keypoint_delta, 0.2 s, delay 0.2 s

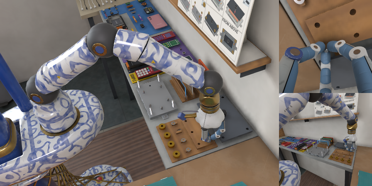R 111 813 608, 0 100 -1, 55 1 83, 5, tips 0 -10 147, 10 6 147, -9 5 147. Base. Camera 1695, -12 68 73, 99 17 0

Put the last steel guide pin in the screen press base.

R478444535503500504498499495t500509495i489494493m511494493
